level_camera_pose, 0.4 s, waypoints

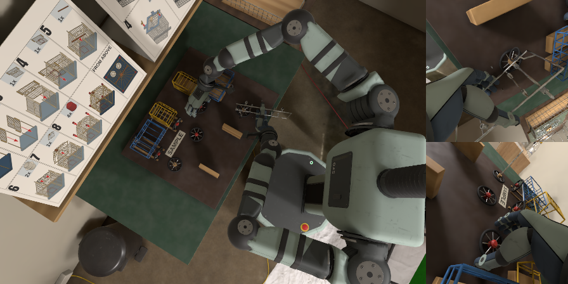R -49 1066 334, 6 100 -5, -71 0 -70, 68, tips 12 -1 105, 18 79 105, 4 79 105, -10 80 102. L 177 1023 315, 2 3 100, 2 -100 3, 61, tips 13 1 105, 17 -78 106, 4 -69 105, -11 -72 102. Base. Camera 1099, 0 98 18, 100 0 0
R488767333506600495429500430068t500500500i500500500m500500500r500500500 L544756329502503600502400503061t500500500i500500500m500500500r500500500 B500500500

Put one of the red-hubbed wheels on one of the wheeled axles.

R488767333507600494429500430055t500506500i500492500m499492500r500494500 L544756329502503600502400503047t500485501i501509501m500506500r500502500 B500499500
